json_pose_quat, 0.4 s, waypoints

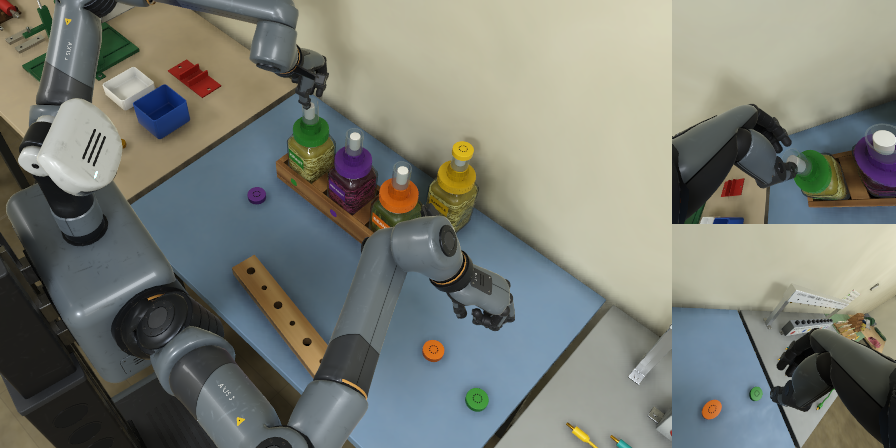R 500 -419 250, -1 0 -100, 71 -70 -1, 26, tips 17 26 124, 25 68 124, 6 68 125, -13 40 66. L 564 141 257, 1 0 -100, -87 -50 -1, 25, tips 17 -26 123, 25 -67 125, 6 -67 125, -13 -40 66. Base. Camera -1 -706 1207, 35 47 -81, 81 -58 1
{"right": {"position": [0.500, -0.419, 0.250], "rotation": [0.003, -0.922, -0.387, 0.006], "gripper": 0.026, "thumb": [0.017, 0.026, 0.124], "index": [0.025, 0.068, 0.124], "middle": [0.006, 0.068, 0.125], "ring": [-0.013, 0.040, 0.066]}, "left": {"position": [0.564, 0.141, 0.257], "rotation": [0.001, -0.866, 0.500, -0.006], "gripper": 0.025, "thumb": [0.017, -0.026, 0.123], "index": [0.025, -0.067, 0.125], "middle": [0.006, -0.067, 0.125], "ring": [-0.013, -0.040, 0.066]}, "base": [0.000, 0.000, 0.000]}

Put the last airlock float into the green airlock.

{"right": {"position": [0.500, -0.419, 0.251], "rotation": [0.002, -0.920, -0.392, 0.008], "thumb": [0.017, 0.025, 0.124], "index": [0.025, 0.067, 0.124], "ring": [-0.013, 0.041, 0.066]}, "left": {"position": [0.578, 0.155, 0.257], "ring": [-0.013, -0.040, 0.067]}}
